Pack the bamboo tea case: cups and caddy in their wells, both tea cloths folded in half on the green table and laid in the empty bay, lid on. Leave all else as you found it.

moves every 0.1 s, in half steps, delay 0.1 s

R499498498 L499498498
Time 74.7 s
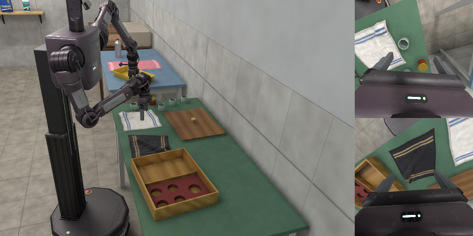C528 R462700627500600500509500600110e395677573 L429710762500600500509500600110e394574743

hold
R507498498499494496500
R520498495497486487500 L496498499
R534496491493478479500
R547492488491470473500
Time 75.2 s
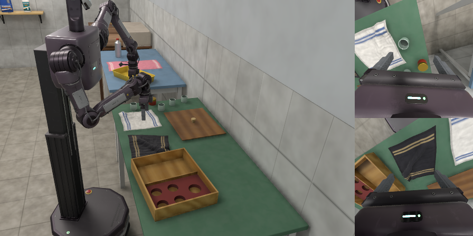C528 R464700627505600499504501600110e397677572 L429710762500600500509500600110e394574743

R560490488486462467500
R568486486484454462500
R575482486478444461500
R577480486474436459500
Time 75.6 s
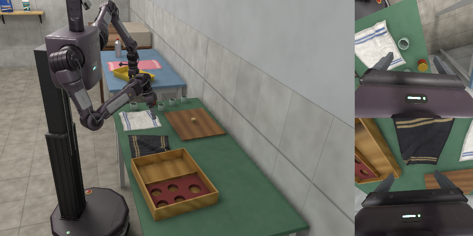C528 R480697624534594494472516595110e408674560 L429710762500600500509500600110e394574743

R578480482468430460500
R575482477463426463500
R569486469457424467500
R560494457451422474500
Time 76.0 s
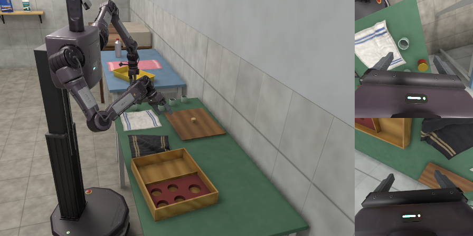C528 R497694620562578497438552559110e421664542 L429710762500600500509500600110e394574743

R550502439445422482500
R540510418443424490500e533418414
R530516394442430498500e522408413
R520520369442436508500e511404418
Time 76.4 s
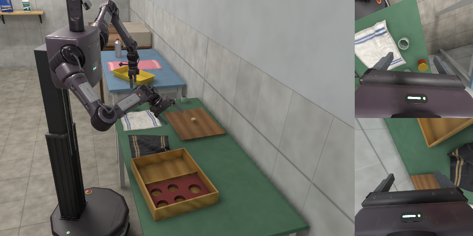C528 R508695605570571505430571491110e429645521 L429710762500600500509500600110e394574743

R506518346443444517500e498402425
R490512329447452525500e485406429
R474504320454460531500e473410434
R456496317461468535500e462416442
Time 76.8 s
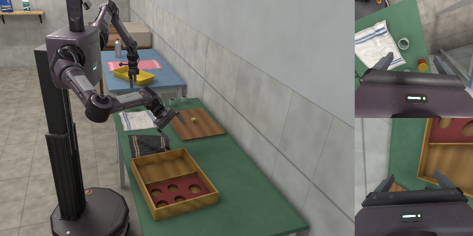C528 R508699570558582500437545437110e425624505 L429710762500600500509500600110e394575743

R438488323471476537500e454422450
R424482335479482538500e446434456
R414478355487488538500e447446466
R407478378494494536500e447458473
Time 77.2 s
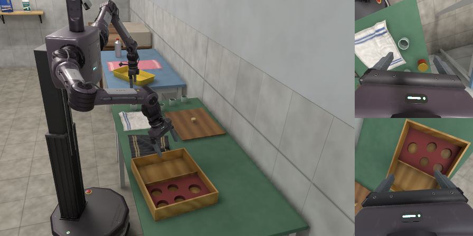C528 R497696536537592491442516420110e415612496 L429710762500600500509500600110e394575743

R409478402499496533500e449470475
R413478424505498528500e453480481
R421480442508500525500e456484486
R430484460509500521500e465488492
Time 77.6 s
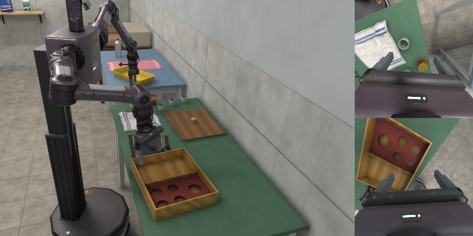C528 R475691512512599493443501418110e400604489 L429710762500600500509500600110e395575743

R443488474510500515500e473492494 Le500502500
R457490482509502511500e478498496
R472492490504502507500e488500497
R487496496e498498499
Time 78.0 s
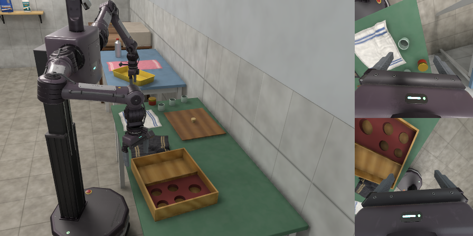C528 R464688506501600500442500418110e394603488 L429710762500600500509500600110e394575743

R496498499502500501500e502498501
R498500499502500501500
hold
hold
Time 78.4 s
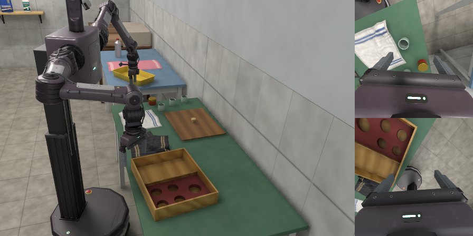C528 R463688506500600500442500418110e394603488 L429710762500600500509500600110e394575743

hold
hold
R496498499
hold
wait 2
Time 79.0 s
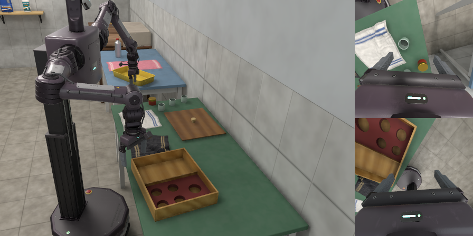C528 R462688506500600500442500418110e393603488 L429710762500600500509500600110e394575743

B504501492
B513503478
B522504461
B530505448
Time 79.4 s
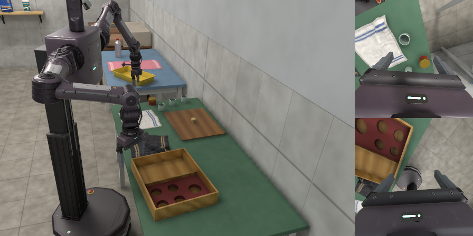C528 R459688501500600500437500422110e391603487 L442710759500600500515500599110e407575742

B535506439
B539506434
B539506433
B536506437
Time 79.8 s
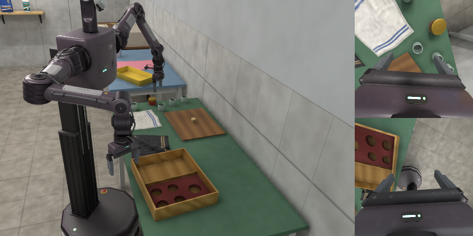C528 R453688486500600500423500436110e381603486 L486710742500600500534500594110e447575732

B530505446
B523504458
B515503473
B506501489
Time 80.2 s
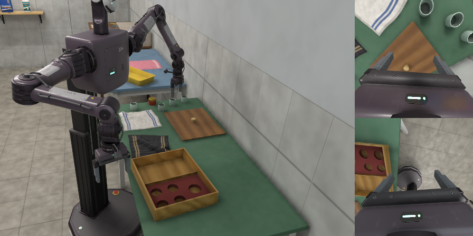C528 R444688476500600500415500447110e373603487 L512710725499600500547500588110e473574721

hold
hold
hold
hold
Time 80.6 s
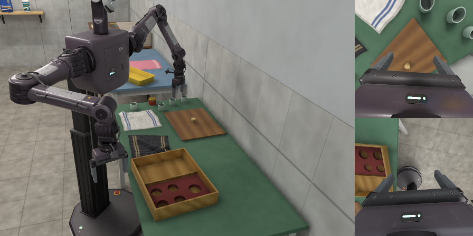C528 R443688476500600500415500447110e373603486 L511710726500600500547500588110e473575721

hold
L500498500
L500496506501498498500
L507492512501496496500
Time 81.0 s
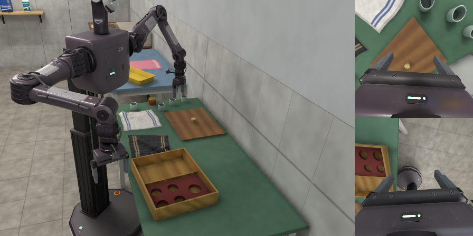C528 R444688476500600500415500447110e373603486 L513710725500600500546500589110e473575721

L515488519504494493500e490502506
L524486525505492491500e485504508
L531482531505490489500e483504510
L534478541506486487500e480504511
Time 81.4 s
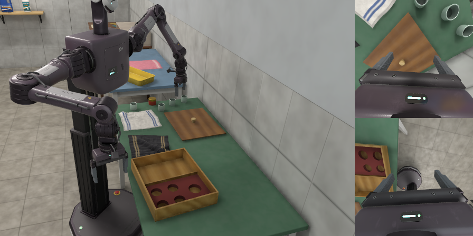C528 R444688476500600500415500447110e373603486 L517707730505600503542495591110e471575722

L539472546507484483500e476502512
L539468555507480481500e471504513
L537466560507478481500e471508513
L535464566508476479500e469512514
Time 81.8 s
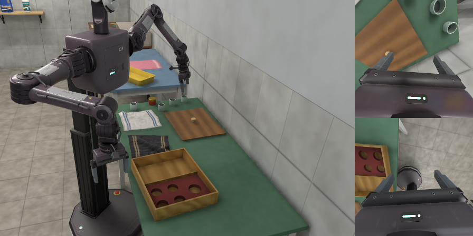C528 R444688476500600500415500447110e373603486 L527700743518598510526485596110e464576725

L534462570508474479500e467514516
L530464571506472479500e466520517
L523466573504470478500e464524517
L515468573504468478500e467526516
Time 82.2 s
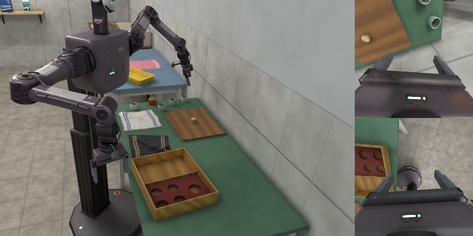C528 R444688476500600500415500447110e373603486 L533694756529594519505479598110e458578728

L507472572502468480500e467530516
L501478571501468482500e467536516
L496486567499466481500e469540514
L491492562499466483500e472538511
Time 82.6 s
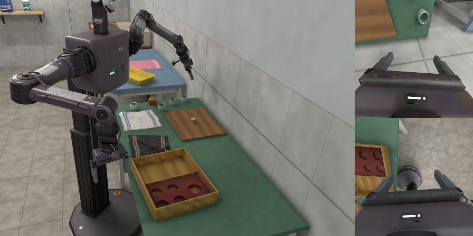C528 R444688476500600500415500447110e373603486 L535688774538588529474480594110e448587732

L486498556498468485500e476542510
L484504550496470486500e479544509
L484510543495472488500e480540505
L481516536495474488500e486538504
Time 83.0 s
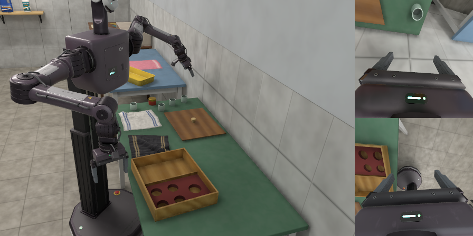C528 R444688476500600500415500447110e373603486 L532689786539585535451487586110e443596734

L481520530494474490500e491538504
L483522522494476492500e491538502
L485522517493480494500e492538500
L486520513493484494500e498532499
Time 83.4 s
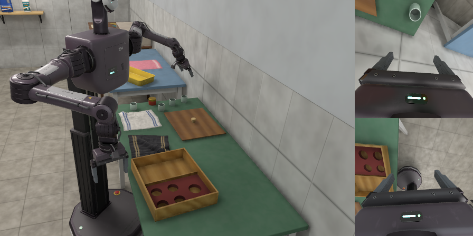C528 R444688476500600500415500447110e373603486 L529695791538584538435494576110e441605734

L489518509495486495500e498526499
L490516506495488496500e498524499
Re501506498 L491514502497490497500
L494508500499494498500e498512499
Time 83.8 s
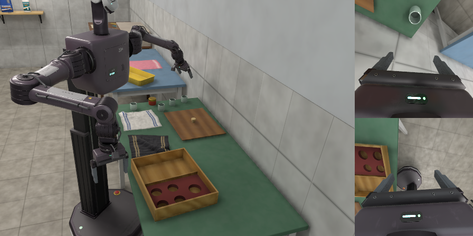C528 R444688476500600500415500447110e373604486 L527699793536585539428499569110e441609734

Re502492501 L496504501498496499500
hold
hold
hold
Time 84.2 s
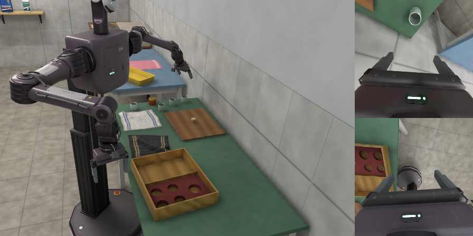C528 R444688476500600500415500447110e373603486 L527700793536585539427500568110e441610734

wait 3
L496498499
L494496498
hold
hold
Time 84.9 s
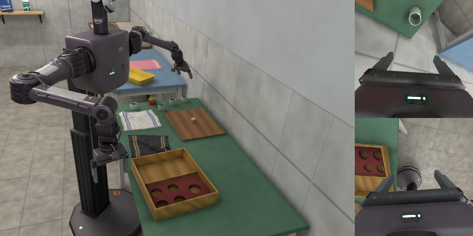C528 R444688476500600500415500447110e373603486 L527699793536585539427500568110e441610734

hold
R496504499 L496502499e496512499
R496514499e500516500 L496514499e496520499
R496528499e500532500 L498528501e500530500
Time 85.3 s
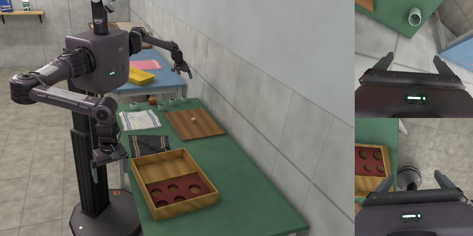C528 R444690476500600500415500447110e373604486 L526701793536585539427500568110e440612734

R498542499e502542501 L498538499e500542500
R498550499e502546499 L498548499e500548500
R498554499e502548499 L498554499e504548499
R496548499e502542501 L498546499e502542499
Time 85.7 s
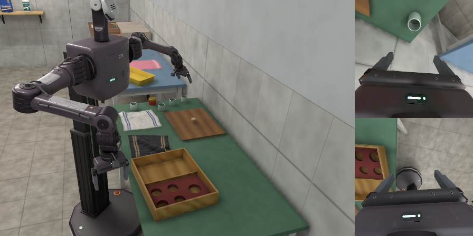C528 R444701476500600500415500447110e374614486 L526712793536585539427500568110e441622734

R496534501e500534500 L498532499e500534500
R498534499e500536500 L496532499e500536500
R498540499e502540501 L496538499e500538500
R498542499e502542501 L498540499e500542500
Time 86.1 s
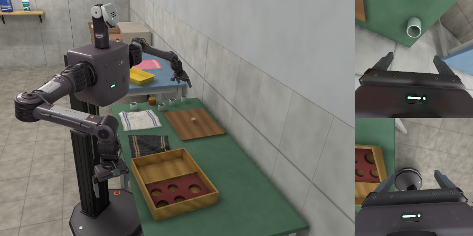C528 R444709476500600500415500447110e374623486 L526721793536585539427500568110e441631734

R498540499e500544500 L498540499e500544500
R498536499e500544500 L498536499e498542499
R496526499e500536500 L498524499e496534501
R496512499e501520498
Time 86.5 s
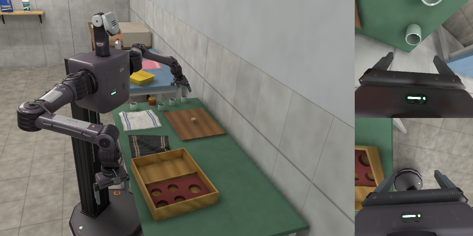C528 R444717476500600500415500447110e373632486 L527729793536585539427500568110e440640734

Re500504500
hold
hold
L498500499
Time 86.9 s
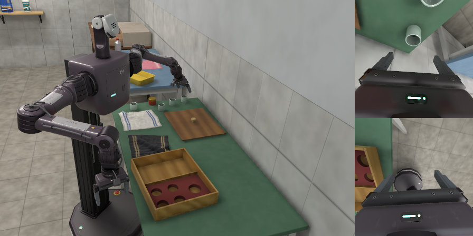C528 R444717476500600500415500447110e373632486 L526729793536585539427500568110e440640734

L498500499500500500484
hold
L496502501501500498468
L496506501
L496512499500500500462
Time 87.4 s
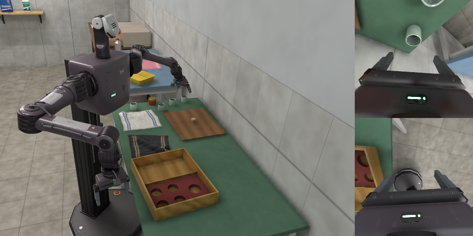C528 R444717476500600500415500447110e373632486 L527729793536585539427500568110e440640734

L498518499
L500520500
L498514499
hold
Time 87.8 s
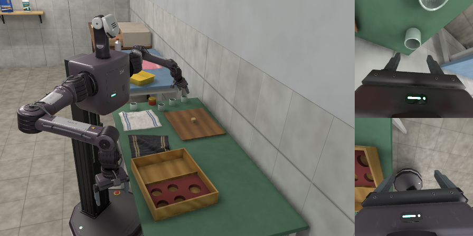C528 R444717476500600500415500447110e373632486 L526733793536585539427500568072e442641734

L498498499
hold
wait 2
L499498498
L500498494
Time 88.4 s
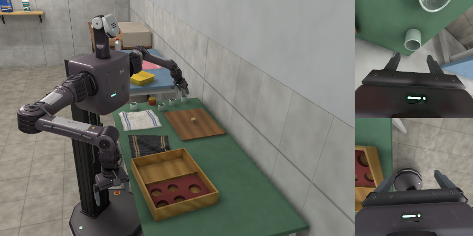C528 R444717476500600500415500447110e373632486 L526734793536585539427500568072e442641734

L502498492
L502498494
L499498496500502500500
hold
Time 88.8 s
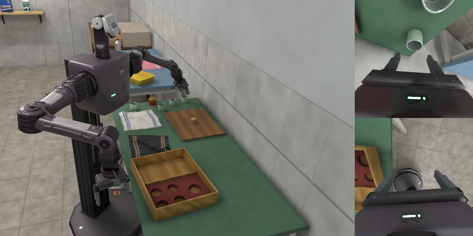C528 R444717476500600500415500447110e373632486 L527734792536585539427500568072e442641734

hold
hold
L498514499
L498530499
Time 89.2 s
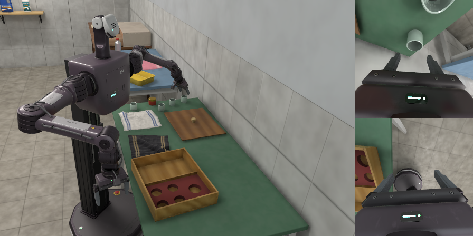C528 R444717476500600500415500447110e373632486 L527735792536585538427500569072e442642734

L498540499502498499500
L498542499
L498536499500500500500
L496526499498500499470
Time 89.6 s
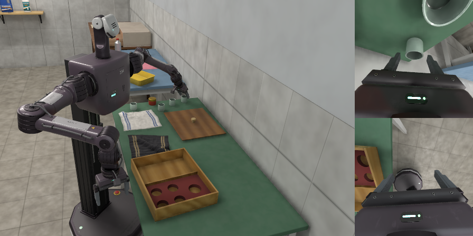C528 R444717476500600500415500447110e373632486 L527744792536584539427500568072e446645733

L496512499
L498502499500500500500
hold
hold
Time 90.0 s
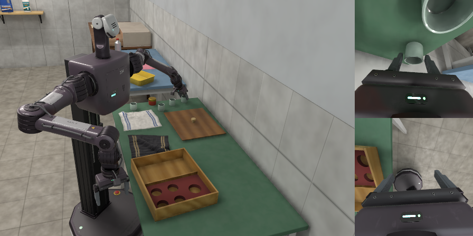C528 R444717476500600500415500447110e373632486 L527746792536585539427500568049e447646733

hold
hold
L498498499500500500492
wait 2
L499484498
L497466495500502500500
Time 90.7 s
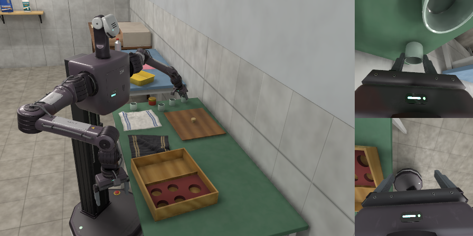C528 R444717476500600500415500447110e373632486 L527746792536585539427500568048e447646733

L498442485500504500500
L502424471500508500500
L507424446500514500500
L510436422501520498500
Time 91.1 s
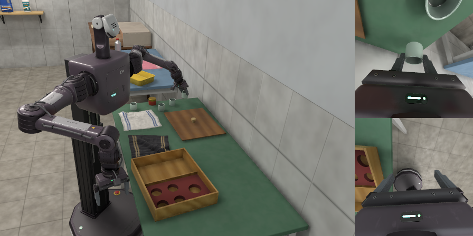C528 R444717476500600500415500447110e373632486 L528731785538585536431500573048e438639734

L514454406501524498500e461484497
L516472399500528500500e474492497
L515488394500528500500e482494497
L513496394500528500500e486498498
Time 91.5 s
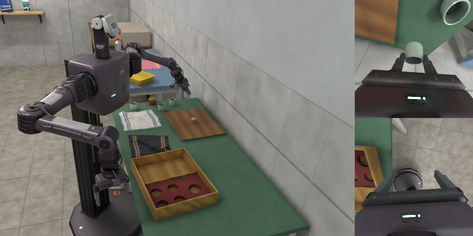C528 R444717476500600500415500447110e373632486 L532724763545584529447499585048e431636733

L514498392498530499500
L511500393498530499500
L507500392500528500500
L506500390500528500500
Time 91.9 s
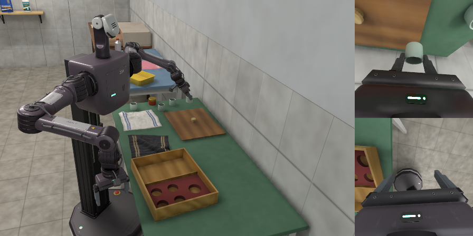C528 R444718476500600500415500447110e373632486 L535724742550585519465500594048e430636733

L506500391500530500500e510502503
L506498391498530499500e514504502
L504498391498530499500e520502502
L501498392500530500500e526500505
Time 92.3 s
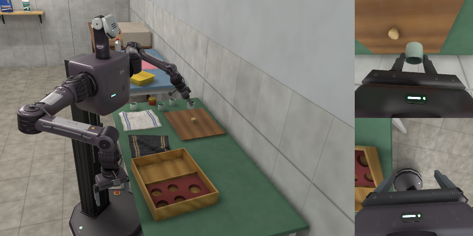C528 R444717476500600500415500447110e373632486 L536724714553585506490500599048e433635734

L499498392500528500500e532502503
L495500391500528500500e539500503
L493500390500530500500e543502504
L493498392500530500500e548506501
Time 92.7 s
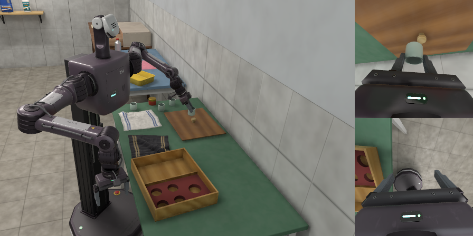C528 R444718476500600500415500447110e373632486 L536724690553585494512499599048e441636734

L491498392498530499500
L489498393498530501500
L487498392500530500500
L486498394500530500500
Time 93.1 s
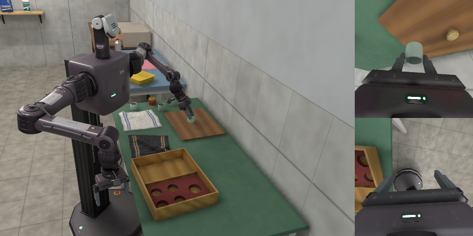C528 R444718476500600500415500447110e373632486 L534724666550585482534499594048e455636733

L482500393500530500500
L480498393500530500500
L480498395500530500500
L478498394498530499500
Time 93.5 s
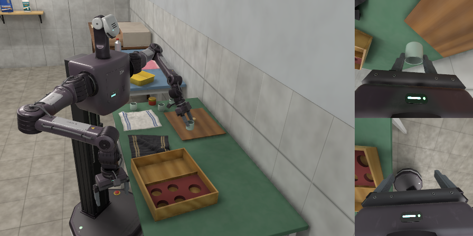C528 R444718476500600500415500447110e373632486 L530724642545585472555499584048e473636728

L475498395498530499500
L473498395500530500500e592500441
L471498396500528500500e592492430
L471498396500528500500e586494422
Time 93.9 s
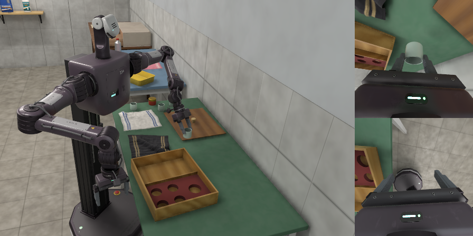C528 R444717476500600500415500447110e373632486 L525724618537585462572499569048e493636715

L469500398499530502500e575498417
L466500399499530502500e566500413
L466496399498530499500e556500410
L464498400498530499500e550502410
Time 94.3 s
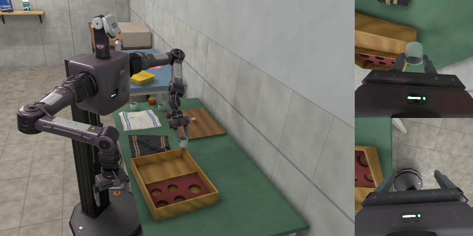C528 R444718476500600500415500447110e373632486 L518724595527585455586500551048e508635696

L462496400500528500500e545504405
L459496401500528500500e538502403
L459498403500530500500e529504404
L458498405498530499500e520502406
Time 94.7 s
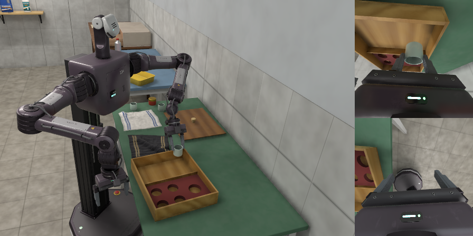C528 R444718476500600500415500447110e373632486 L510724572516585450595500531048e516636675

Re504498499 L456498405498528499500e512502404
L456496407500528500500e506508406
L454496406500530500500e498508404
L451500407498528499500e493506407
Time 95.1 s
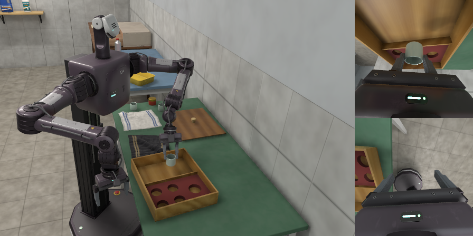C528 R444718476500600500415500447110e373632486 L500724550505585448600500508048e517637654

L451500409498528499500e485508406
L451502409500528500500e478510407
L452508412500528500500e472508407
L454512419498526499500e467512412
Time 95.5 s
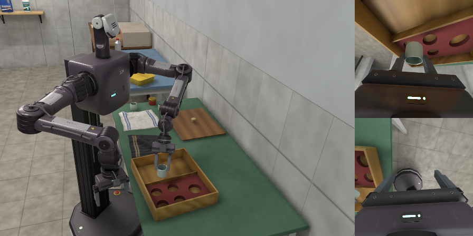C528 R444718476500600500415500447110e373632486 L489726529493585448599500487048e513638633

L468518443498518499500
L483520470500510500500
L493516490
L496506499
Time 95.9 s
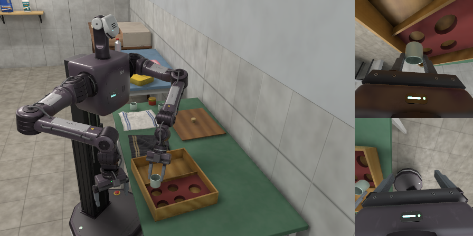C528 R443718476500600500415500447110e373632486 L484730520488585449597500477048e509641624

L499502502498500499500
hold
hold
hold
hold
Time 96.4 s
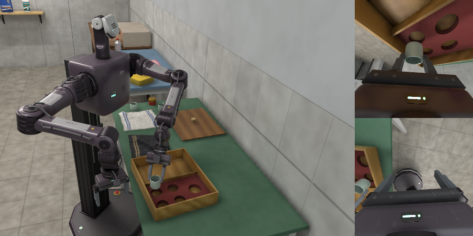C528 R444718476500600500415500447110e373632486 L484730520488585448597500477048e508642624

hold
L500498506
hold
L501498504
hold
